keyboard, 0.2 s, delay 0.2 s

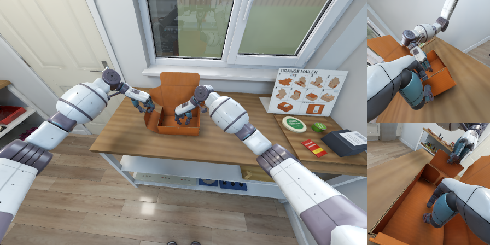R -5 598 541, 1 100 1, -100 1 8, 10, tips 22 35 153, 24 76 153, 9 54 87. L -215 512 549, 20 98 -2, -98 20 4, 0, tips 24 -47 133, 28 -66 133, 9 -56 79. Base. Head 0 48. Camera 621, 0 74 67, 100 0 0

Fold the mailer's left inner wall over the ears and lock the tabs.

R> z3 index 0 1 0 middle 0 0 1 L> d27 r6 s2 j4
